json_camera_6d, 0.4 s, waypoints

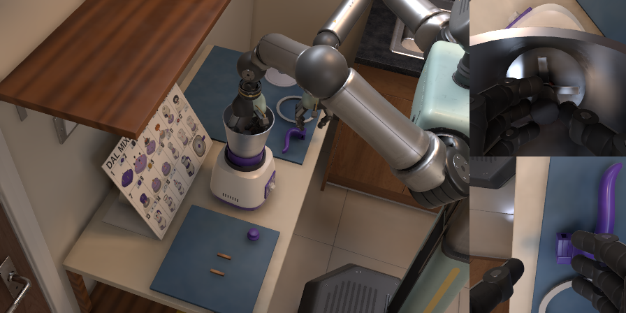R 255 -111 1742, -5 67 74, -99 -12 5, 41, tips 0 -30 145, 23 29 147, 0 29 147, -23 29 146. L 32 -67 1476, -4 67 74, -92 25 -29, 21, tips 0 18 144, 23 -13 145, 0 -21 147, -23 -13 145. Base. Camera 1291, 5 -67 -74
{"right": {"position": [0.255, -0.111, 1.742], "rotation": [-0.126, 0.735, -0.667, -0.991, -0.125, 0.050], "gripper": 0.041, "thumb": [0.000, -0.030, 0.145], "index": [0.023, 0.029, 0.147], "middle": [0.000, 0.029, 0.147], "ring": [-0.023, 0.029, 0.146]}, "left": {"position": [0.032, -0.067, 1.476], "rotation": [0.382, 0.694, -0.610, -0.923, 0.255, -0.288], "gripper": 0.021, "thumb": [0.000, 0.018, 0.144], "index": [0.023, -0.013, 0.145], "middle": [0.000, -0.021, 0.147], "ring": [-0.023, -0.013, 0.145]}, "base": [0.000, 0.000, 0.000]}

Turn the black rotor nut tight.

{"right": {"position": [0.254, -0.110, 1.741], "rotation": [-0.124, 0.734, -0.668, -0.991, -0.126, 0.046], "gripper": 0.042, "thumb": [0.000, -0.031, 0.145], "index": [0.023, 0.029, 0.146], "middle": [0.000, 0.029, 0.147], "ring": [-0.023, 0.029, 0.146]}, "left": {"position": [0.032, -0.068, 1.478], "rotation": [-0.517, 0.616, -0.594, -0.855, -0.410, 0.319], "gripper": 0.007, "thumb": [0.000, 0.011, 0.142], "index": [0.023, -0.014, 0.145], "middle": [0.000, -0.011, 0.144], "ring": [-0.023, -0.013, 0.145]}, "base": [0.000, 0.000, 0.000]}
